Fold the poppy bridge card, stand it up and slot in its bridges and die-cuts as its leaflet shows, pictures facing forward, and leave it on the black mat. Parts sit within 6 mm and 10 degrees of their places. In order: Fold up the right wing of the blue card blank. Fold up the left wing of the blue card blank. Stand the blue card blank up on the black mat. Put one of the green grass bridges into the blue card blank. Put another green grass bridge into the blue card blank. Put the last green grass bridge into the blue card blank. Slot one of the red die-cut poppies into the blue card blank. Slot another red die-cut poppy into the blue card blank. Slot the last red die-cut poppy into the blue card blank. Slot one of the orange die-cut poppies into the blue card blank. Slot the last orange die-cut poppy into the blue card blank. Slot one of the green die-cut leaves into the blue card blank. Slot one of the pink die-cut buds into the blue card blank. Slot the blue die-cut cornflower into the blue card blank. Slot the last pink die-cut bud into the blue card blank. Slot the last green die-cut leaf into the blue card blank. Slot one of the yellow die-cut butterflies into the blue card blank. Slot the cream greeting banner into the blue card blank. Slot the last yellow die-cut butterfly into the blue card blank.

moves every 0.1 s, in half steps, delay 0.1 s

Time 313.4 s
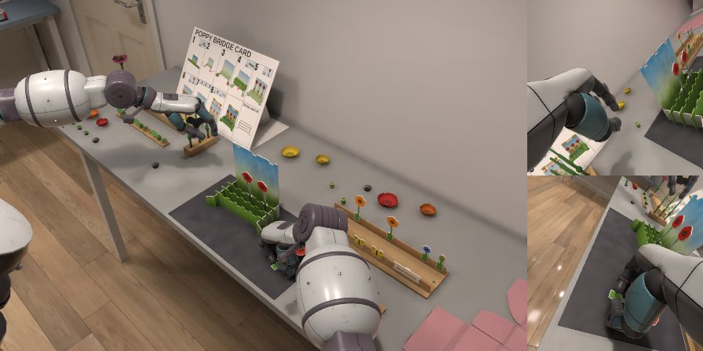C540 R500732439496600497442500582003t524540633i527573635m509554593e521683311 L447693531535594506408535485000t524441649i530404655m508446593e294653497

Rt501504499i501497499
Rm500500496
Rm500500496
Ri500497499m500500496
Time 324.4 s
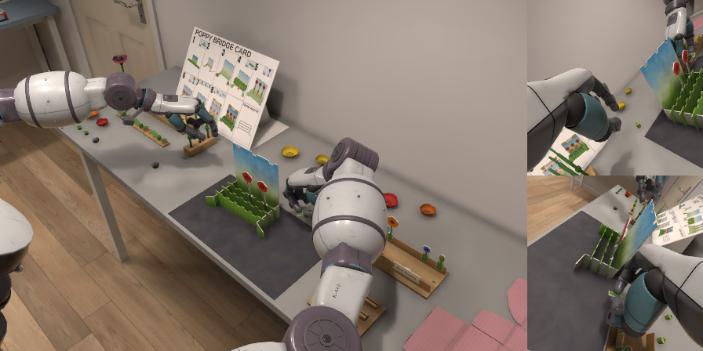C540 R518715470496600497432499574000t525543632i527570635m509555583e514671348 L447694532536593507408537484000t524441649i530404655m508446593e294652497

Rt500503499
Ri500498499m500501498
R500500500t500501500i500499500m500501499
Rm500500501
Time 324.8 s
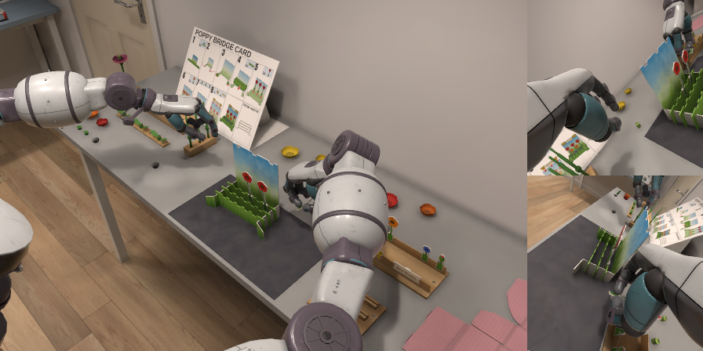C540 R518712470496600497432499574000t525545632i527569634m509555582e514669349 L447694532536593507408537484000t524441649i530404655m508446593e294652497

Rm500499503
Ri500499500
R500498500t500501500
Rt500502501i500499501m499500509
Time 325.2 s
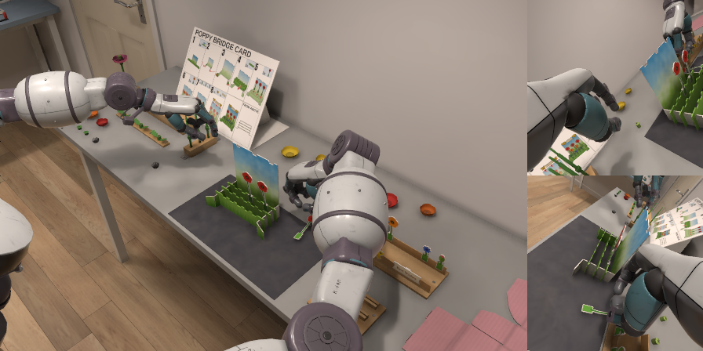C540 R518712470496600497432499574000t525545632i528568634m509554584e514669349 L447694532536593507408537484000t524441649i530404655m508446593e294652497

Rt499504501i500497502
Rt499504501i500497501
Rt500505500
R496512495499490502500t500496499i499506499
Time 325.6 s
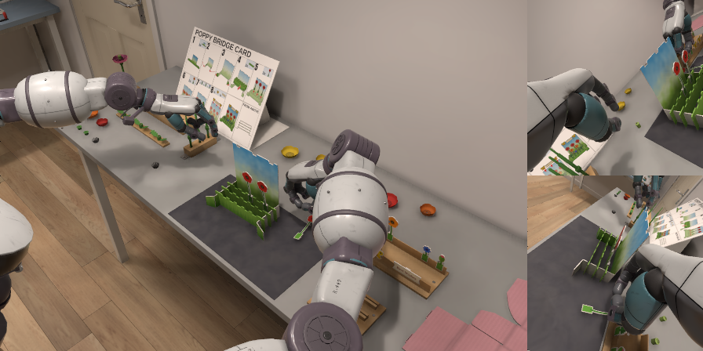C540 R518712470496600497432499574000t524548634i528566636m508554592e514669349 L447694532536593507408537484000t524441649i530404655m508446593e294652497

R490532483499472502500t500492500i499509499
R488544476497462500500t500489500i498512499
R488544476497460500500t500489500i498511500e488514523
R492532481497470500500t500492500i499507500e490506520
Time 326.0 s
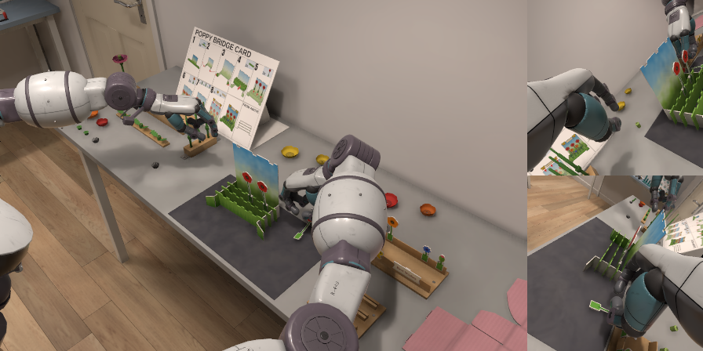C540 R516717467496600495421499561002t524542634i527575635m508554593e513672351 L447694532536593507408537484000t524441649i530404655m508446593e294652497

R497514490499486502500t500496500
R498502499499496502500
hold
hold
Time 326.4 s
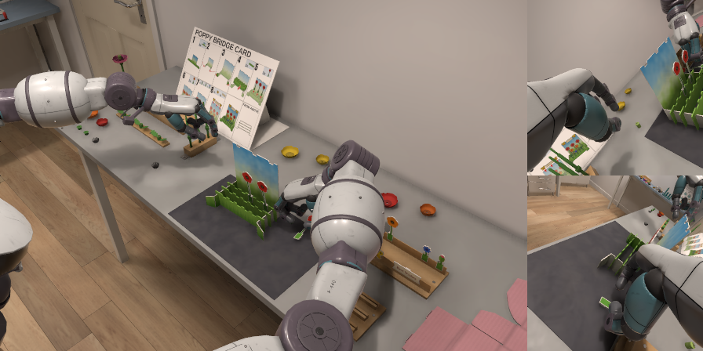C540 R515721464495600494413499549012t524535633i526581635m508554593e511674353 L447694532536593507408537484000t524441649i530404655m508446593e294652497

R498514499493508490500
R496528499489514482500
R497534498491512486500
R500534497495506494500
